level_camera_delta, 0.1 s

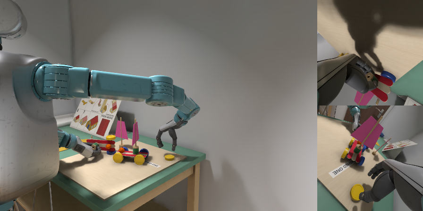R 40 395 1064, -1 100 0, -82 -1 57, 55, tips 15 12 125, 21 82 125, 4 82 125. L -313 416 1102, 22 19 96, -79 -54 28, 18, tips 15 -29 123, 21 -61 125, 4 -64 125. Base. Camera 462, 0 18 98, 100 0 0

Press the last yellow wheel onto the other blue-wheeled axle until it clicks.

R510514491500500500501t500500500i500501500m500500500 L500500500500500500485t502485495i499507498m500507497 B500500500
